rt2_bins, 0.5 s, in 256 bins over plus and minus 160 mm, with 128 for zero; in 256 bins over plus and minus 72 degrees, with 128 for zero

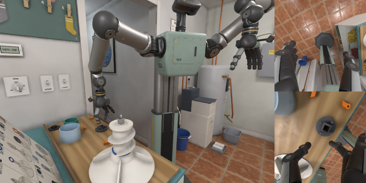R 73 -538 100, 0 1 -100, -81 59 0, 50, tips 0 -35 145, 23 101 130, 0 32 147, -23 103 129. L 381 152 412, 0 0 -100, 0 -100 0, 126, tips 0 76 145, 23 -74 147, 0 -74 147, -23 -74 147. Base. Camera 856 -541 425, -94 28 -20, 28 96 -1

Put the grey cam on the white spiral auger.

0 104 123 102 128 128 102 154 128 128 128 128 128 128 128 128 128 128 128 128 128 128 128 128 128 128 0 128 128 128 128 128 128 128 128 128 128 128 128 128 128 128
